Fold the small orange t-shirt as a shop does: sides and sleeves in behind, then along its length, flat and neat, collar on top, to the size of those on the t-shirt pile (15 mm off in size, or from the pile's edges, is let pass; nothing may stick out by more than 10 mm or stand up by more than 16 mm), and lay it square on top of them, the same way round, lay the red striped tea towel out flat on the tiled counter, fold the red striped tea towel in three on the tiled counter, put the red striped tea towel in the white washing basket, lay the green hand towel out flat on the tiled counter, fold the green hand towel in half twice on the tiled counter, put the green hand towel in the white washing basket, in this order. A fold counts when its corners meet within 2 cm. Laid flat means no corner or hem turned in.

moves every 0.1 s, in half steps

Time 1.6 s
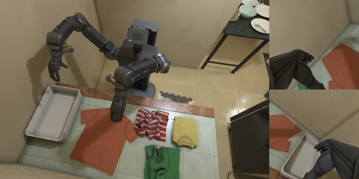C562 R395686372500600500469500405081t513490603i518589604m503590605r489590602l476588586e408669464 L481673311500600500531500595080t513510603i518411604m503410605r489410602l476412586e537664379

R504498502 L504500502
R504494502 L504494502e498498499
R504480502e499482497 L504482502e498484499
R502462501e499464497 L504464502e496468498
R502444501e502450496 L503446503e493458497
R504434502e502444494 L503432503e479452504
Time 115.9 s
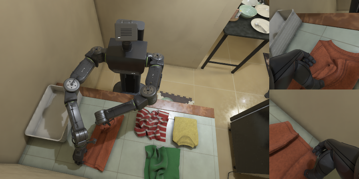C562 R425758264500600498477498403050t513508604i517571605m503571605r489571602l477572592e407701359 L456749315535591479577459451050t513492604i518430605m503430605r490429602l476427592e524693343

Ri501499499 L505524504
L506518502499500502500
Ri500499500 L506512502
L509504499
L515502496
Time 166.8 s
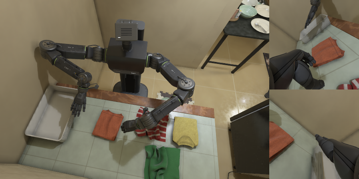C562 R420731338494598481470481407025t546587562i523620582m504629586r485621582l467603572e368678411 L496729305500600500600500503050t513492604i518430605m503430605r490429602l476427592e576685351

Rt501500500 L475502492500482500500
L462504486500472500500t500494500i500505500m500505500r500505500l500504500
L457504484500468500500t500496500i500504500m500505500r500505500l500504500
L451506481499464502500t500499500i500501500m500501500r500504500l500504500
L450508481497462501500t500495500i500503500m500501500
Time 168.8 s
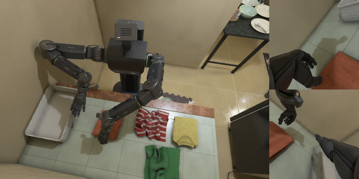C562 R420731338494598481470481407025t547587562i523620582m504629586r485621582l467603572e368678411 L455746293504599512541488591032t513483604i518438605m503439605r490438602l476436592e527681346

L470530500506472496500e450550496
L481520503503482497500e464534498
L492510503501490498500e483520499
hold
hold
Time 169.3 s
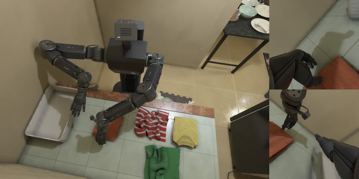C562 R420731338494598481470481407025t547587562i523620582m504629586r485621582l467603572e368677411 L451751293505599515528484595032t513483604i518438605m503439605r490438602l476436592e521687345

hold
hold
hold
hold
L504498500
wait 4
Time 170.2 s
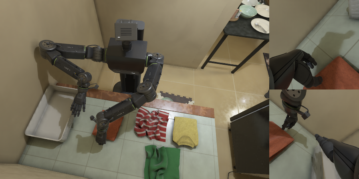C562 R420731338494598481470481407025t547587562i523620582m504629586r485621582l467603572e368677411 L451751293505599515528484595032t513483604i518438605m503439605r490438602l476436592e521687345

L503502503
L501506503
L502510501e504522495
L502512501e505526493
L504514502499500502500e506526492
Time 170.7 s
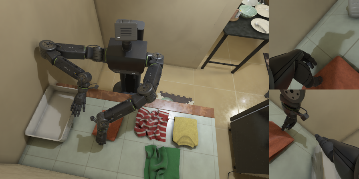C562 R420731338494598481470481407025t547587562i523620582m504629586r485621582l467603572e368678411 L451752293505599515528484595032t513483604i518438605m503439605r490438602l476436592e521689345

L504514502e505522493
L501512503e502522494
L501512503e500520496
L502512501e502522496
L504512502e502524494
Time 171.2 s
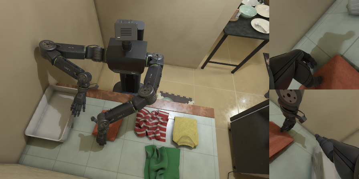C562 R420731338494598481470481407025t547587562i523620582m504629586r485621582l467603572e368678411 L451756293504599515528485595032t513483604i518438605m503439605r490438602l476436592e522693343

L504512502e502526494
L504512502
L501512503
L501512503e499520497
L501512503e503526497
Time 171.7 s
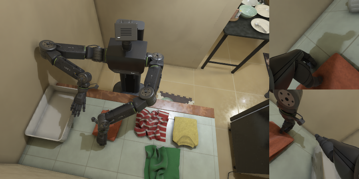C562 R420731338494598481470481407025t547587562i523620582m504629586r485621582l467603572e368678411 L451758293504599515528485595032t513483604i518438605m503439605r490438602l476436592e523697343

L504512502
L504498502e493494501
Li500500501e495494502
Lt500499501
hold
hold
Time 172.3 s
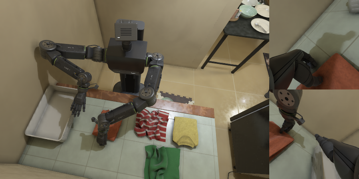C562 R420731338494598481470481407025t547587562i523620582m504629586r485621582l467603572e368678411 L451758293504599515528485595031t513483605i518439605m503439605r490438602l476436592e523698342

Li500499500
L503500503
hold
L503502503
hold
Li499500500
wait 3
Lt500494499i500505500m500505500r500505500l501504500
L505502504
L504502506t500494500i500505500m500505500r500505500l500504500
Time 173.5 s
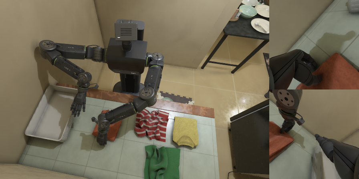C562 R420731338494598481470481407025t547587562i523620582m504629586r485621582l467603572e369678411 L451758293504599515528485595024t513479604i517441605m503442605r490441602l477439592e523698342

L505500509i500505500m500505500r500505500l500504500
L504500511t500496500i500505500m500505500r500505500l500505500
L504500511t499496500i500505500m500505500r500505500l500505500
L504500511t499495500i500505500m500505500r500505500l500506500
L505500509t500495500i500505500m500505500r500505500l500506500
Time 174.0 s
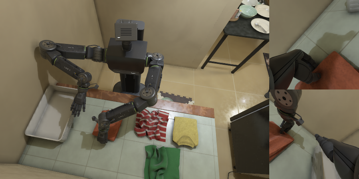C562 R420731338494598481470481407025t547587562i523620582m504629586r485621582l467603572e368678411 L451758294504599515528485595011t513473605i517449605m504450605r490449602l477446592e524697342

L505500509t500495500i500505500m500505500r500505500l500506500
L505500509t500495500i500506500m500505500r500505500l500506500
L505500509t500494500i500506500m500506500r500505500l500506500
L505502509t500494499i500507499m500506499r500505500l500506500
L505502509t500492499i500508498m500507499r500506500l500506499
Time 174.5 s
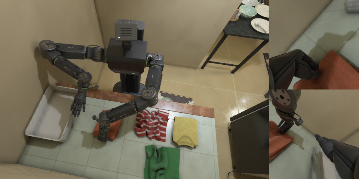C562 R420731338494598481470481407025t547587562i523620582m504629586r485621582l467603572e368678411 L452758296504599515528485595001t513469606i517454606m503456606r489456602l476456592e526697342

Lt500491497i500506498m500503498r500506500
Lt502478491i499513495m501507496
Lt504467483i498519491m501510494
L501500503t504464480i497521490m501512494
hold
L501502503i497521490
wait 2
L501494503
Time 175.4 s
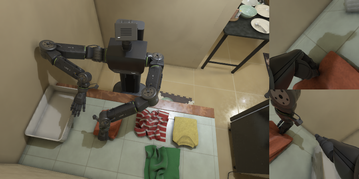C562 R420731338494598481470481407025t547587562i523620582m504629586r485621582l467603572e368678411 L452758296504599515528485595000t513467605i519456606m503457606r489462603l476460591e526696342

L501486503
L503476503
L503470503
L502466505
L502464505
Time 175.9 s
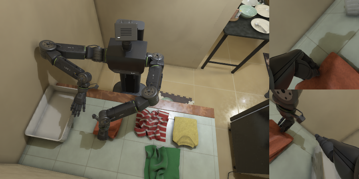C562 R420731338494598481470481407025t547587562i523620582m504629586r485621582l467603572e368678411 L452754297504599515528485595000t513467605i519456606m503457606r489462603l476460591e527694342

L504464506
L504462506
L504462506497502501500
L504464506
L505466509497502501500
